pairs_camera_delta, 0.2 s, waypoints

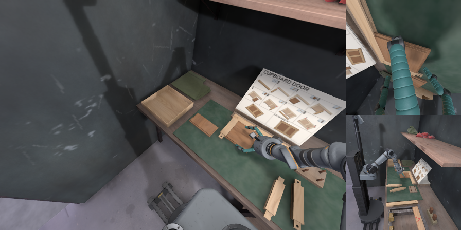R 443 145 778, -4 -5 100, 5 100 5, 128. Base. Camera 1589, 0 -60 -80

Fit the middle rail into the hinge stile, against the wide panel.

position x=+5 y=+4 z=-30 rotation rx=-0.3 ry=-0.4 rz=-0.3 grip=-14 | base forward=+0 left=+0 turn_left=+0.0
